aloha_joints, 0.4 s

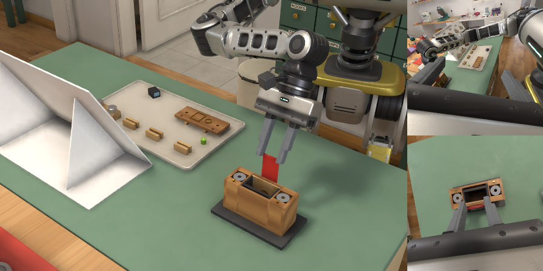R joints 76 20 -68 86 -134 98 73, 578 -106 146, 46 -15 -87, -31 -95 -1, 34. L joints 39 32 12 141 -66 87 -23, 268 106 363, 9 -96 -26, -92 1 -38, 110. Torso joints 428. Base. Camera 1365 30 734, -78 -27 -57, -33 94 0
[0.684, 0.560, 0.201, 2.453, -1.158, 1.520, -0.406, 1.00, 1.319, 0.358, -1.189, 1.498, -2.339, 1.705, 1.277, 0.31, 0.428, 0.000, 0.000, 0.000]

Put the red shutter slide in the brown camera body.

[0.684, 0.560, 0.201, 2.453, -1.158, 1.520, -0.405, 1.00, 1.302, 0.358, -1.199, 1.496, -2.353, 1.691, 1.290, 0.00, 0.428, 0.000, 0.000, 0.000]
